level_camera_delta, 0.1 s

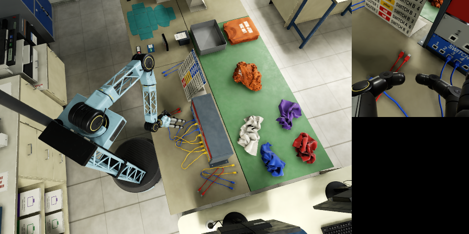R -106 1567 625, 52 66 54, 78 -12 -61, 20, tips 0 -23 158, 30 125 157, 0 21 160, -30 125 157. Camera 1659, -5 93 37, 100 5 0

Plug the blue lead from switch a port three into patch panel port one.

R466508516497468500501t500500501i500500500m500500500r500499500
